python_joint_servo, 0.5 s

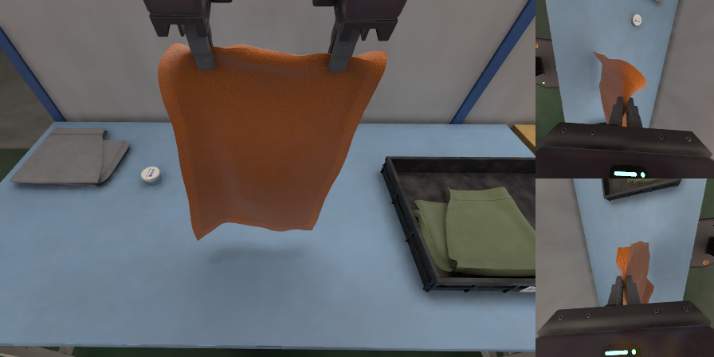R joints 160 21 -118 98 -76 45 71, 466 -87 496, 34 0 -94, -94 -1 -34, 6. L joints 162 17 -121 97 -73 48 72, 470 80 497, 33 0 -94, 94 0 33, 6. Torso joints 759. Base. Head 0 49. Camera 134 0 647, 66 0 -75, 0 -100 0
right.servo_j([2.801, 0.358, -2.061, 1.714, -1.333, 0.782, 1.231])
right.gripper.move(0.006)
left.servo_j([2.831, 0.303, -2.117, 1.688, -1.273, 0.829, 1.260])
left.gripper.move(0.006)
torso.move(0.759)
base.move(0.000, 0.000, 0.000)
head.move(0.001, 0.851)

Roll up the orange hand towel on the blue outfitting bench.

right.servo_j([2.802, 0.358, -2.061, 1.715, -1.334, 0.783, 1.231])
right.gripper.move(0.007)
left.servo_j([2.833, 0.304, -2.117, 1.689, -1.273, 0.830, 1.260])
left.gripper.move(0.008)
